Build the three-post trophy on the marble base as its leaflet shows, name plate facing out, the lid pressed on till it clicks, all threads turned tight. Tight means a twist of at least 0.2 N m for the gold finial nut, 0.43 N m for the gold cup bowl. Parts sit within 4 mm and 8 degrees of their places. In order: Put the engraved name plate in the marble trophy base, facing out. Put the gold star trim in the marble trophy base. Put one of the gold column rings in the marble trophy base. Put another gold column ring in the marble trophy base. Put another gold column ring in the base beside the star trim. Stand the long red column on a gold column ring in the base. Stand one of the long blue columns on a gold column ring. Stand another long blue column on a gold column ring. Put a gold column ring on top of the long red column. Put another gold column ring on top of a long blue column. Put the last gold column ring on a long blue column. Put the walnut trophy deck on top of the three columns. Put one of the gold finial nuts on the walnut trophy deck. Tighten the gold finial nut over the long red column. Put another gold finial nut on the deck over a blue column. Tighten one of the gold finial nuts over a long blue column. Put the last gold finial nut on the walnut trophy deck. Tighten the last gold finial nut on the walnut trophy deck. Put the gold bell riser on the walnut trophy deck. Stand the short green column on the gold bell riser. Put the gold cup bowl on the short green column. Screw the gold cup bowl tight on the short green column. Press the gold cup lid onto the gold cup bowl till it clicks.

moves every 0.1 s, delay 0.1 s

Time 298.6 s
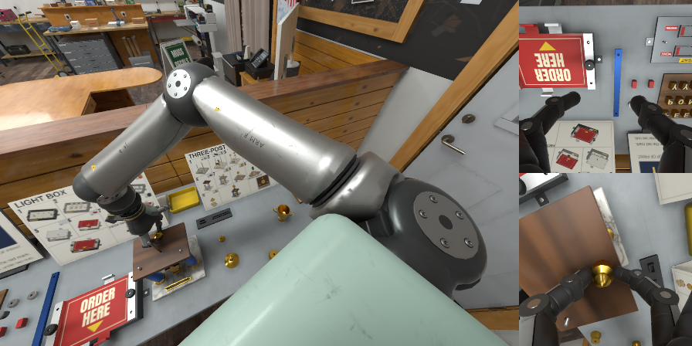C549 R412647312499600500488500599020t500477644i523598633m500515646r477599633e475533323 L331631242500600500406500466055t500537644i523398629m500464647r477397629e368538181

R502499500500505500500i500494505r500494505
R502498500500513500500i500493505r500493505
R502498500500522500500i500494504r500493505
R502499500500520500500r500496503
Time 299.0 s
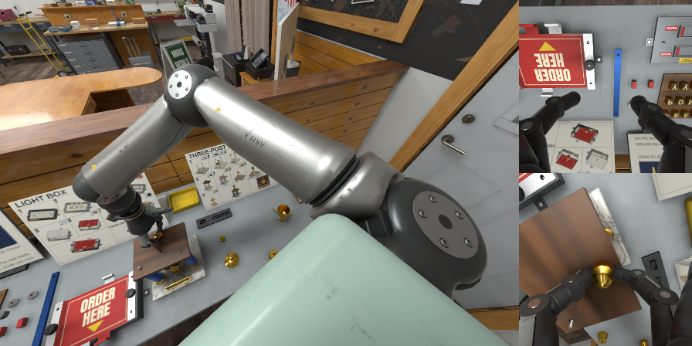C549 R412647313499600500503500600020t500477644i523591638m500515646r477591638e476535324 L331631242500600500406500466055t500537645i523398629m500464647r477397629e368538182

R503499499500513500500i500496502r500497502
R503499499500510500500i500496503r500499500
R503499499500509500500i500495503
R502499500500509500500r500499500
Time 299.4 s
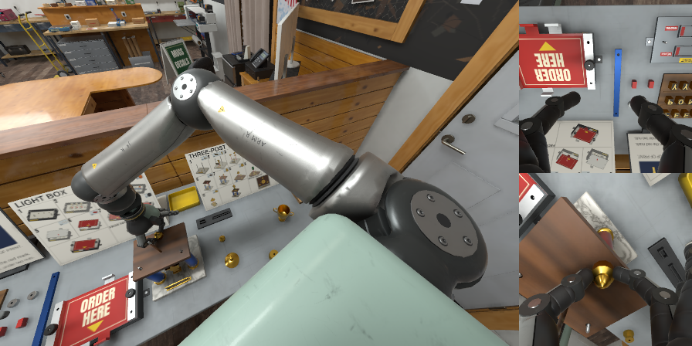C549 R412647313500600500523500597019t500478644i523587641m500515646r477587641e476536325 L331631242500600500406500466055t500537644i523398629m500464647r477397629e368538181

R502499500500511500500i500501499r500495502
R502499500499518500500i500500499m500458472r500494503
R502499500499523500500i500499500r500494503
R502499500500518500500i500497502r500494503
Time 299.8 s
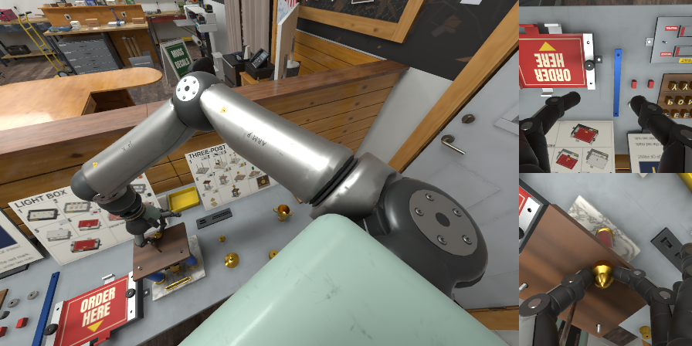C549 R412647313500600500543500590019t500478644i523584642m500515646r477583643e477539327 L331631242500600500406500466055t500537644i523398629m500464647r477397629e368538182

R501499499500510500500i500495502
R501499499500506500500
R502499500500500500500i500498500
Ri500498501
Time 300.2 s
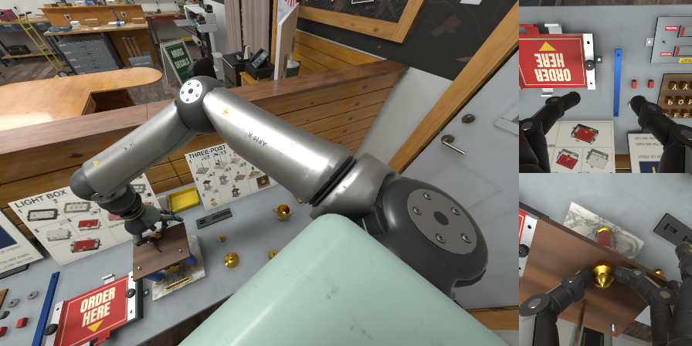C549 R412647313500600500555500583019t500478644i523579645m500515646r477578645e477540327 L331631242500600500406500466055t500537645i523398629m500464647r477397629e368538182

hold
hold
hold
R502499500500499500500t500525489m500463478
